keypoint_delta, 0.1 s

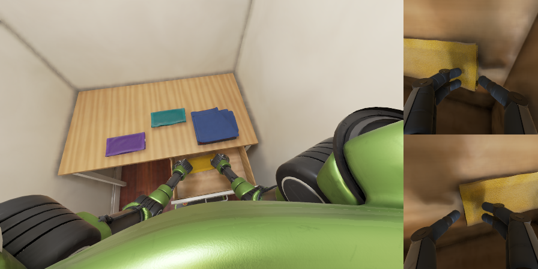R 110 1076 299, -26 94 21, -95 -21 -22, 39, tips 0 -28 145, 12 28 146, -12 27 146. L -129 1077 260, 17 94 28, -97 21 -11, 29, tips 0 22 143, 12 -25 145, -12 -24 146. Base. Head -12 64. Camera 1772, 0 90 44, 100 0 0

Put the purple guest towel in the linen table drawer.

R505454482497502494490496492t500499500i500500501m500501500 L502454481497502496516495498t500507502i500497502m500497502 B500500500
